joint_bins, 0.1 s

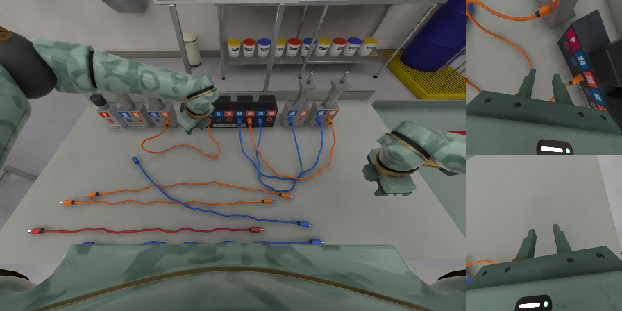R joints 103 81 -118 136 -156 117 -65, 308 -420 89, -5 -40 -91, -99 10 1, 34. L joints 104 20 -116 96 -135 97 -79, 527 144 91, 25 32 -91, 78 -63 -1, 34. Torso joints 320. Base. Head 0 58. Camera 144 -4 521, 53 0 -85, 0 -100 0

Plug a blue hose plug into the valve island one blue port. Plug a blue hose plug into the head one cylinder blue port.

127 128 128 126 130 125 127 80 128 126 128 126 129 128 127 80 128 123 139 128 128 128
